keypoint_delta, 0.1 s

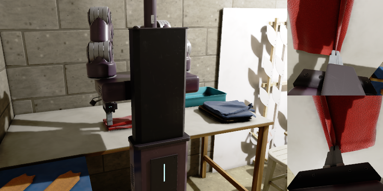R 42 500 1336, 0 100 1, -33 -1 94, 3. L -197 498 1243, 0 100 -1, 34 -1 -94, 2. Base. Camera 1342, 0 27 96, 100 2 0

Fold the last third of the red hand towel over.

R502499496498501503501501494 L501500497498500506501499498 B500500500
